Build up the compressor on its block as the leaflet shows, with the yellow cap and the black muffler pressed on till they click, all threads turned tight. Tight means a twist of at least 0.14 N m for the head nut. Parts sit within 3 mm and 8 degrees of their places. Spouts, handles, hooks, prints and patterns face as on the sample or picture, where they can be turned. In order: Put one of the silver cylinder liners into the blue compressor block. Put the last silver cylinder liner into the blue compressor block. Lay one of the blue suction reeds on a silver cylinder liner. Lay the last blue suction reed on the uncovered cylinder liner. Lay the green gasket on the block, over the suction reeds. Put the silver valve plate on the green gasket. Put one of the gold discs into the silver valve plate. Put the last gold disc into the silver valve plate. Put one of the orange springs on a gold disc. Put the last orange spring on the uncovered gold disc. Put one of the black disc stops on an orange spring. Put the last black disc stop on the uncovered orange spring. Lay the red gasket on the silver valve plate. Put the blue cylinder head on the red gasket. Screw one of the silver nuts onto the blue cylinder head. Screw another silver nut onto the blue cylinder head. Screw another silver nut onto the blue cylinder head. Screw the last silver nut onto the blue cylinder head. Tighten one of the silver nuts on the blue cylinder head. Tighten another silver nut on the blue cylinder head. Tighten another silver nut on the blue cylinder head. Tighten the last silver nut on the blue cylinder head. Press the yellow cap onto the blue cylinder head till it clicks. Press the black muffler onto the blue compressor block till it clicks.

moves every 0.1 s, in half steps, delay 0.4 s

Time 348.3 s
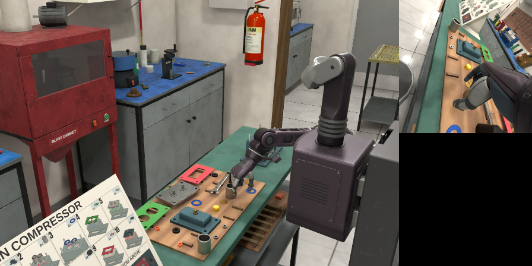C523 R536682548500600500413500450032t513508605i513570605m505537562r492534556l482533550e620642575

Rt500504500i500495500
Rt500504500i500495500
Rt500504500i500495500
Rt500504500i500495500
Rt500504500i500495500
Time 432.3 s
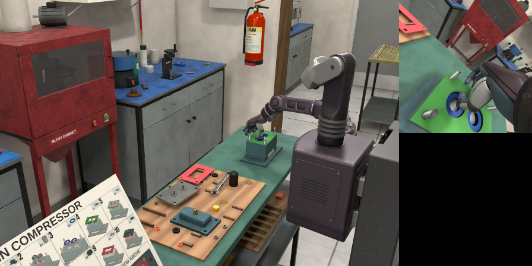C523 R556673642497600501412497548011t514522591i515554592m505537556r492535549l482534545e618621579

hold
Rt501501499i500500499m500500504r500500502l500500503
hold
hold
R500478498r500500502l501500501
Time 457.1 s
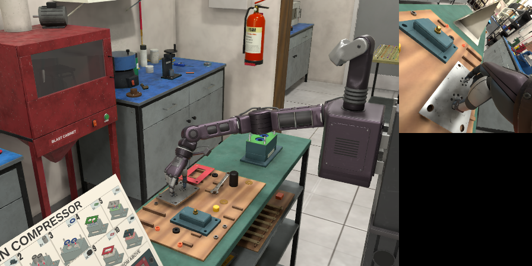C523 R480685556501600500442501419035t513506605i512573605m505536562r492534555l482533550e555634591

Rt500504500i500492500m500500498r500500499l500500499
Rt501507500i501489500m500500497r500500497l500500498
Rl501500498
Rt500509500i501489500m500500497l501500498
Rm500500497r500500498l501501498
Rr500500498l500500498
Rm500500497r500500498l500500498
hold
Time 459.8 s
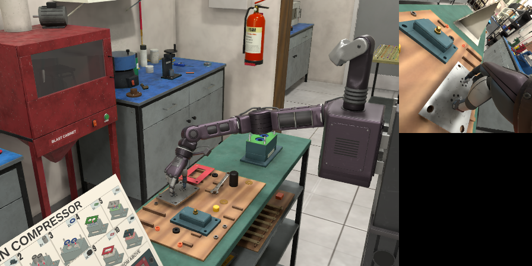C523 R480685555501600500442501419038t512505605i512574605m505536558r492534552l482533547e555634591

Rr500500502l500500501
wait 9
Rt500503500i500496500
hold
Rt500503500i500496500
Rt500503500i500501500
Rt500503500
Rt500498500i501500500
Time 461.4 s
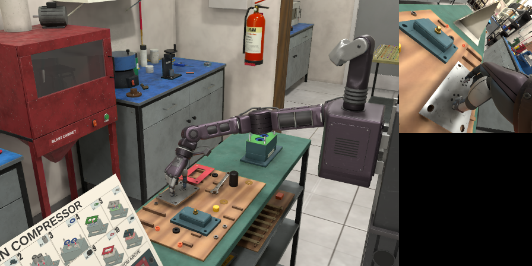C523 R480685555501600500442501419036t512506605i512573605m505536562r492533555l482533550e555634591

Rt501507500i501490500m500500499r500500499
R500498498t501516499i501481499m500500497r500500498l501500498
Rt502523497i502476497r500500497
Rm500500497
Rt501523496i502477496m500500497r500500498l501500498
Rr500500498
Rm500500497r500500498l500500498
Rr500500498l500500498
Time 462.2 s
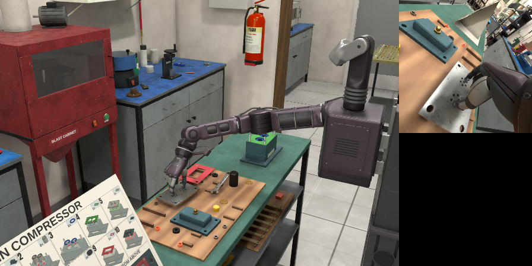C523 R480685556501600500442501419032t513509605i513571606m505536559r492533553l482533548e555634591

hold
Rm500500498r500500498l500500498
hold
hold
Rm500501499r500501499l500501499
hold
hold
hold
Rm500500499r500501499l500501500
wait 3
Rr499501499
hold
R502496498
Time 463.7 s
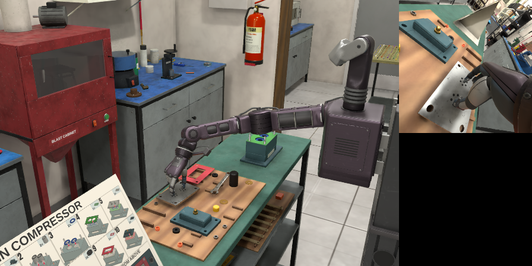C523 R480685556501600500442501419032t512509605i512570605m505537552r491536547l482535543e555634591

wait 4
R502494498
hold
R502494498
R502494498
R502492498
Rt502515497r500501500
Rt499484502i498517503m500499507r500498506l501498505
Rt499481503
hold
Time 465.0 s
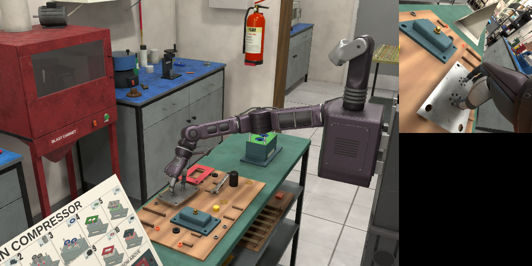C523 R480684556501600500442501419009t513524603i514554603m505537552r491536547l482535543e555633591

Ri500505500m500500505r500500502
Rr500500502l500500501
Rl500500501
Rt500491500i500509500r500500502l500500501
Rt500492500l500500501
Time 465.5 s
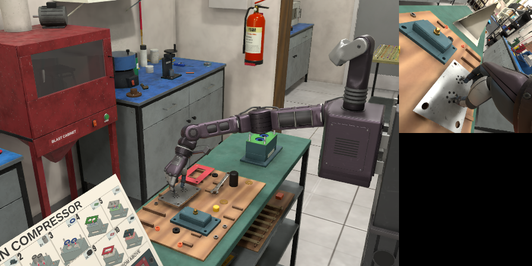C523 R480684555501600500442501419026t512513604i512567605m505536559r491534553l482533548e555633591

Rl500500501
hold
hold
hold
R506500496500498500500
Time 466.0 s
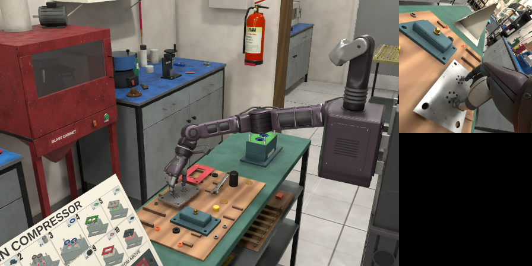C523 R480684555501600500442501419038t512505604i513575605m505536562r491534555l482533549e555633591

R509502491500496500500
R511504489500496500500
R511506491500496500500
hold
R504502498
Rt500504500i500497500
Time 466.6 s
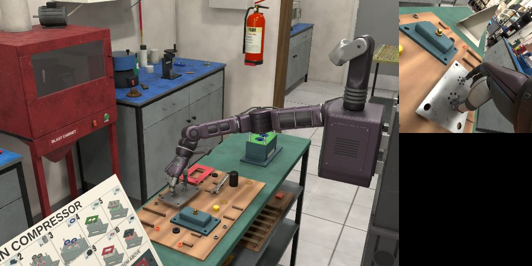C523 R481684554501600500443501418040t512503604i513576605m505536562r491534555l482533550e556634592

Rt500506500i500495500
Rt500506500i500495500
Rt500505500i500499500
Rt501505500i501494500
Rt501515499i501484499m500500498r500500498l501500498
Rt502524496i502474496m500500497
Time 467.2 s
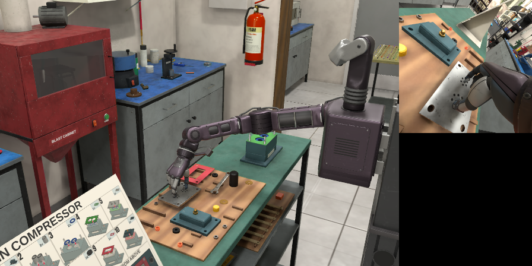C523 R482685554501600500444501417035t512507604i513573605m505536562r491534555l482533550e556634592

Rt502525496i502473496r500500497
Rt502527495i503472495m500500497l501500498
Rm500500497r500500498
Rr500500498l500500498
Rm500500497r500500498l500500498
hold
Rm500500497r500500498l500501498
hold
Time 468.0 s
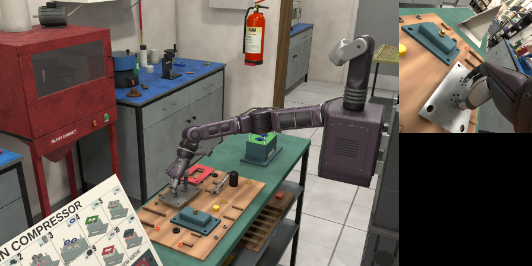C523 R482685554501600500444501417031t512509605i513570605m505536558r492534552l483533547e556634592

hold
Rt502518498i501482498
Rt500504500i500496500m500500501
Rt500498500i500502500r500500501l500500501
Rt500497500i500503500
Rt500494500i500505500m500500501
Ri499505500m500500504r500500503l500500501
Rt500497500i499503500m500500505r500500503l500500501
Ri499500500m500500505l500500501
Rm500500504r500500502l500500501
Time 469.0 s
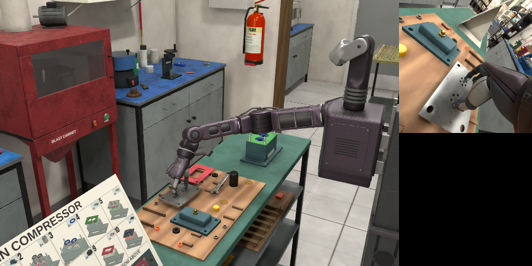C523 R482685554501600500444501417037t512505605i514574606m505536555r492534550l482534545e556634592

Rr500500502l500500501
Rt500501500i500499500l500500501
Rr500500502l500500501
Rl500500501
Rl501499503
hold
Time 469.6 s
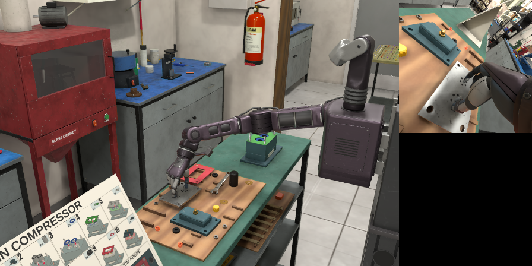C523 R482685554501600500444501417040t512503605i512576606m505536562r492533555l481534547e556634592

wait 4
R502494498
R502480498e500480500
R502462498e500462498
R502448498e500448498
R502444498e500446500
R500440498e500444502
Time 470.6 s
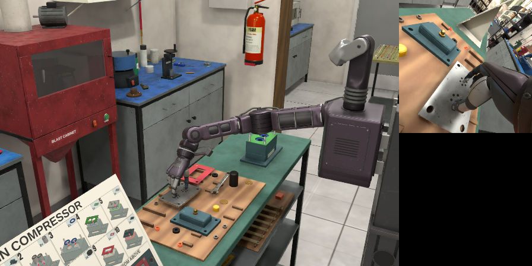C523 R482684554501600500444501417040t512503605i512576606m505536562r492533555l482533550e556633592

R502448498e500452502
R502456498e500458500
R502468498e500464496
hold
hold
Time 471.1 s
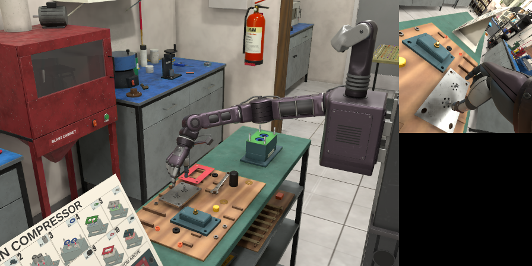C523 R482672554501600500444501417040t512503605i512576606m505536562r492533555l482533550e556622592

hold
hold
hold
hold
B500505501
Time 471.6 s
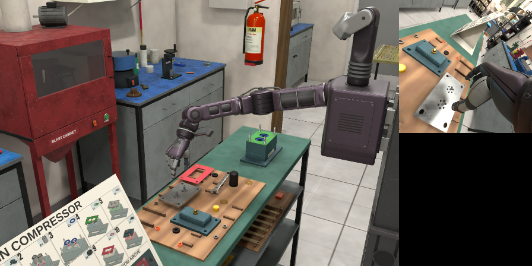C523 R482666554501600500444501417040t512503605i512576606m505536562r492533555l482533550e556615592

B501517502
B503533504
R495500490502500500500 B504547506
R495502488 B504554508
B503552507
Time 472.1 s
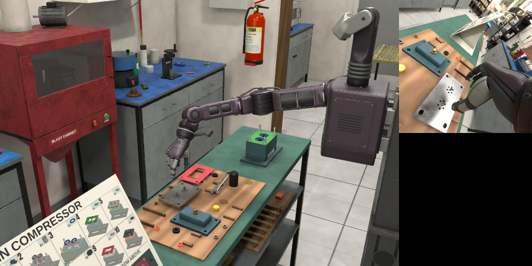C523 R481666552500600500444500417040t512503605i512576606m505536562r492533555l482533550e554615590

B503544506
B502531504
B501514502
hold
hold
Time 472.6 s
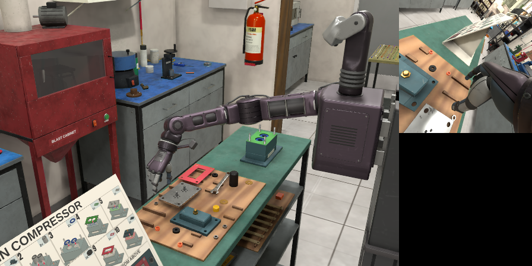C523 R467666525501600501446501416040t512503605i512576606m505536562r492533555l482533550e540615566

hold
hold
hold
hold
hold
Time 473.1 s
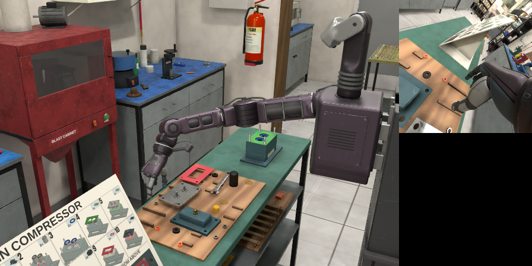C523 R466666523500600500446501416040t512503605i512576606m505536562r492533555l482533550e538615563

hold
Ri500501500m500500501
Rt500497500i502504500m499501509
Rt500492500i504508500m499510528
Rt500488499i505510499m499535539
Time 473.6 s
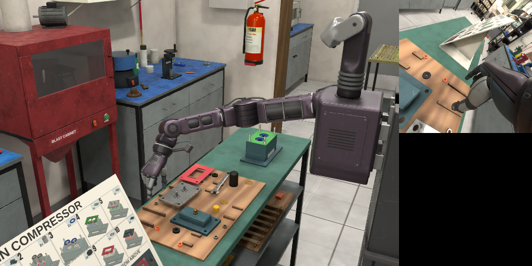C523 R465666522501600501447501416040t512503605i512576606m505536562r492533555l482533550e538615563

Rt501489498i506509498m501546532
Ri504506499m501543516
Rm501525503
Rt500499500
hold
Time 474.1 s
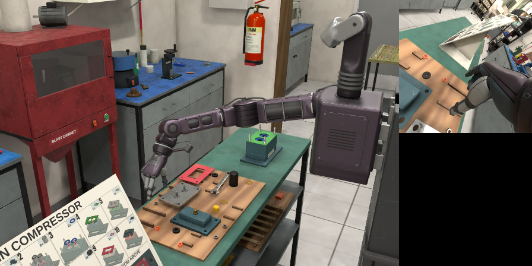C523 R465666522501600501447501416070t512492604i518586605m504564602r492533555l482533550e538615563

R502496500t500510501i500494501m500493500
R504482504502500500500i500488501m500488500
R509476511504500498500t500508501i500491501
R518498529508500495500t500505500m500495500
R525530548513502491500t500505501
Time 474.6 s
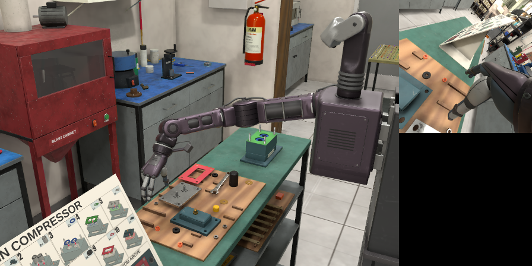C523 R465666522501600501447501416080t513491604i520588605m505588605r492533555l482533550e538615563

R530550562517502489500t500513501i500495501m500496500r500501499l500500499
R533554566517500489500t500505500i500498500m500497500r500501500l500500501
R532550562515500491500t500512499i500494500m500493499r500501498l500500499
R528544552513500491500t500494499i500501499m500502500r500500501l500500501
R519534537512502493500
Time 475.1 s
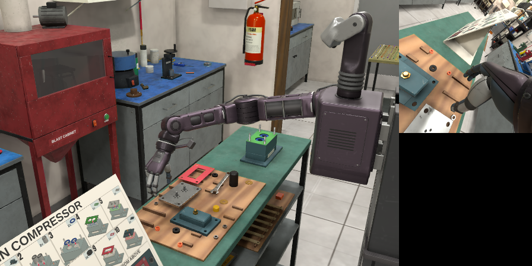C523 R470669531506599509446511416061t513504605i520578606m505577605r492534555l482533550e540615569

R511524521508502495500
R507512508i500501500
hold
R502498498
hold
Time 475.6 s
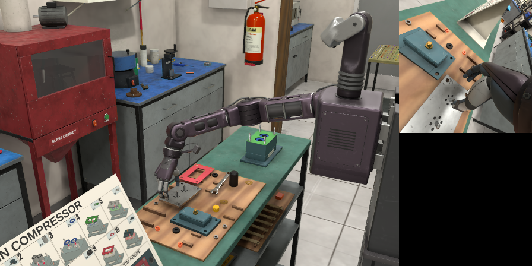C523 R476679544512597519447523419061t513503604i520577605m505576605r492534556l482533550e543619574

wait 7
R500510498
R500518498
R502524498
R502524498
R502524498502498500500
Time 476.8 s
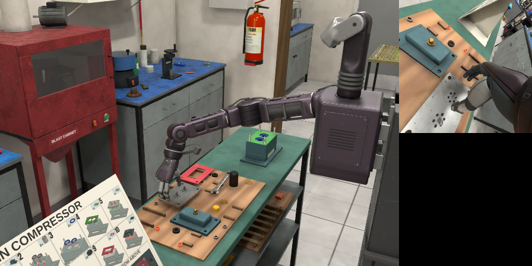C523 R476679544513597519447523419062t513502604i520577605m505577605r492534556l482533550e543619574

R500518498
R500510496
R502504496
hold
R502500500
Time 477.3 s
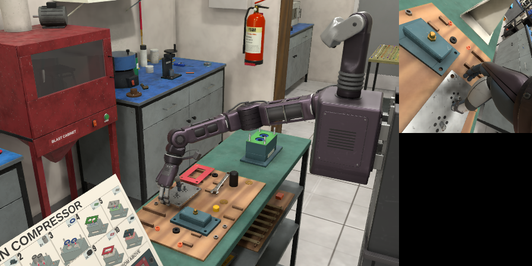C523 R476685544513597520447524419062t513502604i520577605m505577605r492534556l482533550e543622571

hold
hold
hold
hold
hold
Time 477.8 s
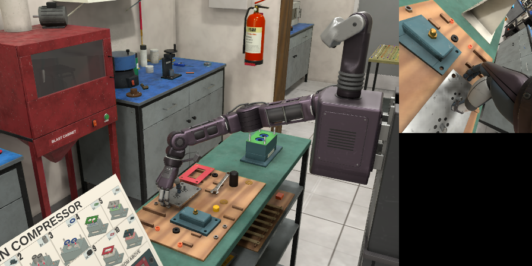C523 R476686544513597520447524418062t513502604i520577605m505577605r492534556l482533550e543623571

hold
R502498498
Rt500506500i500494500m500494500e498492502
Ri500489500m500489500
Rt500506500
Rt500505500i500495500m500495500
Rt500502500i500501500m500500499
Rt500508500i500498500m500498499r500500499l500500499
Rt500514499i499495499m500494498r500500497l500500498
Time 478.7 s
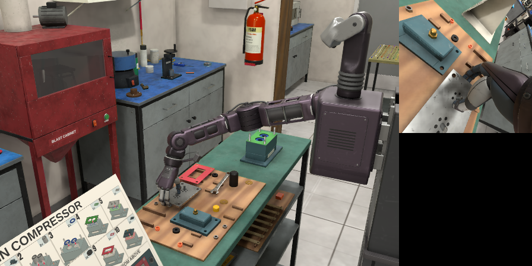C523 R476686544513597520447524418049t513507604i520569605m505569605r492534556l482533550e543622571

Rt500516499i499492499m500492499l501500498
Rl501500498
Rt500515498i500491499m500491499r500500498l501501498
Rr500500498
Rt500515498r500500498l500500498
hold
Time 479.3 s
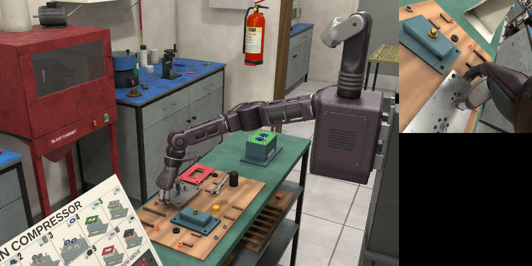C523 R476686544513597520447524418047t513509605i520569605m505569605r492534553l483533548e543622571

Rr500500498l500500498
hold
hold
Rr500501498l500501498
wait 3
Rr499501499
Rt500509499i499496500m500495499r500501499
Rt500501500i500499500m500499500r500500501
Rt500498500i500502500m500502500r500499501
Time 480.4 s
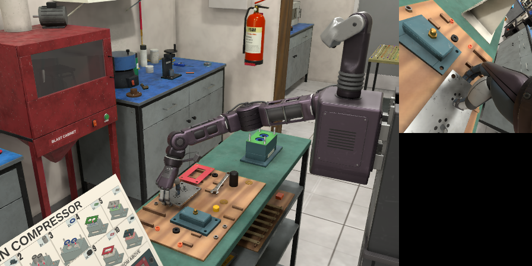C523 R476686544513597520447524418048t513508604i520569605m506569605r492535548l482535543e543622571

Rt500497500i500503500m500503500
Ri500503500m500503500
hold
Rr500500502l500500502
Rt500501500r500500503l500499503
R500500498l501498503
Rl500499504
Rr500500502
Rl500500503
Rr500500502
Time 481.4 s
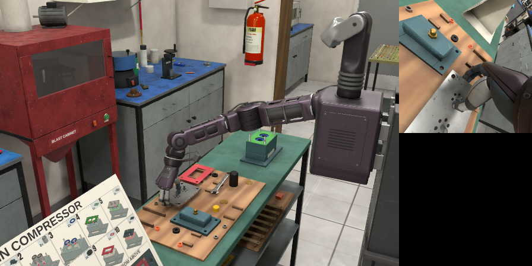C523 R476686544513597520447524418053t513506604i520572605m506572605r492534551l482534546e543622571

Rr500500502
hold
hold
Rr500499501
hold
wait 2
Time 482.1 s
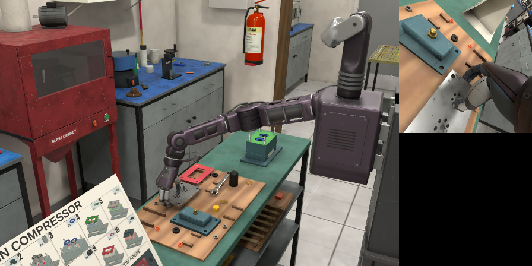C523 R476686544513597520447524418053t513506604i520572605m506572605r492533555l482533550e543622571

R500498500
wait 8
Rt500506500i500495500m500495500
R500500498
Rt500501500i500495500m500495500
R500500496t500504500i499498500m499499500
Rt500512499i499496500m499496499r500501499l500500499
Rt501520498i499493500m499493499r500500497l501500498
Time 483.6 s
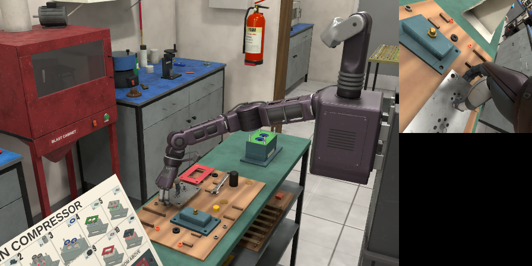C523 R476686544513597520447524418049t513508604i520569605m506570605r492533555l482533550e543622571

Rt501521497i499492499m500492498
Rt501520497i499490499m500491498r500500498l501500498
Rr500500498l500500498
Rr500500498
Rr500500498l500500498
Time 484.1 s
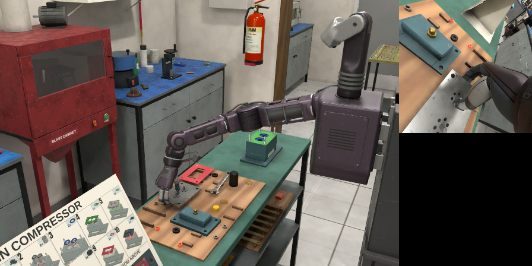C523 R476686544513597520447524418046t513509604i520569605m505569605r492534553l482533548e542622570

hold
Rr500500498l500501498
hold
hold
Rr500501499l500501499
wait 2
Rt502516498i500491499m500492499
Rt501507500i500496500m500497500
Rt500499500i500501500m500501500
Rt500497500i500503500m500503500
Ri500503500m500503500
hold
Rt500499500
Rr500500502l500498502
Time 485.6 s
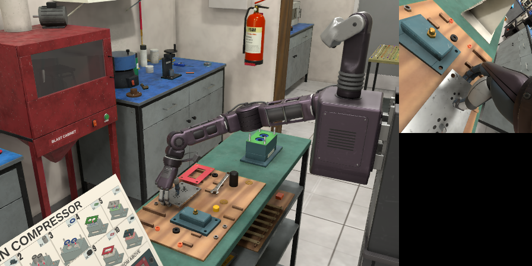C523 R476686544513597520447524418051t512507604i520571605m505571605r492534548l482535543e542622570

R502498498r500499505l501498503
Rl500499504
Rl500500503
Rr500500502l500499502
Rl500500501
Rr500500502l500500501
Rl500500501
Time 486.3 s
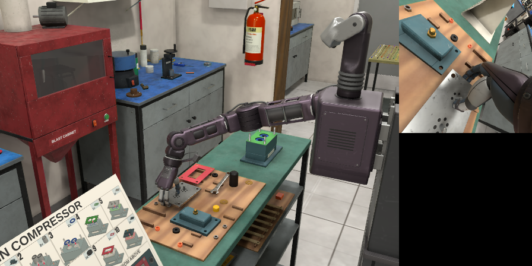C523 R476686544513597520447524418053t512506604i520572605m505572605r492533553l482533548e542622570

Rl500500502
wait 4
R504500498
hold
hold
R500498498
hold
hold
